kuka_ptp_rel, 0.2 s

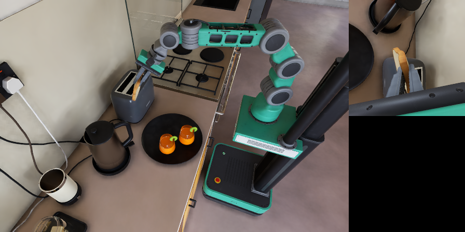R joints -23 7 23 65 2 51 -85, 660 242 328, 53 19 -83, 80 20 56, 11. Torso joints 574. Camera 268 821 913, 22 -59 -77, -94 -35 0

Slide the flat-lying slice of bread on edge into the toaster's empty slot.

PTP_REL {A1 3.08, A2 10.78, A3 -4.42, A4 -10.16, A5 2.22, A6 8.00, A7 0.17}
GRIP(10.6)
